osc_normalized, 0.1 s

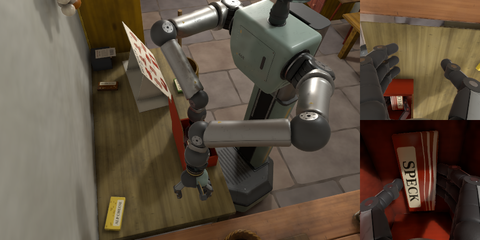R 415 35 864, 0 1 -100, -95 31 0, 57, tips 0 -39 145, 23 36 147, 0 36 147, -23 36 147. L 587 269 995, 8 8 -99, 94 -34 5, 74, tips 0 47 145, 23 -44 147, 0 -45 147, -23 -44 147. Base. Camera 846 588 1961, -33 -51 -79, -85 53 1

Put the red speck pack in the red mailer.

[0.000, -0.002, 0.077, 0.000, 0.000, 0.000, 0.07, 0.000, -0.007, 0.001, 0.000, 0.006, 0.000, 0.000, 0.011, 0.001, 0.000, 0.010, 0.001, 0.043, 0.098, -0.041, -0.011, 0.009, 0.012, -0.17, 0.000, 0.000, 0.000, 0.000, 0.000, 0.000, 0.000, 0.000, 0.000, 0.000, 0.000, 0.000, 0.000, 0.000, 0.000]
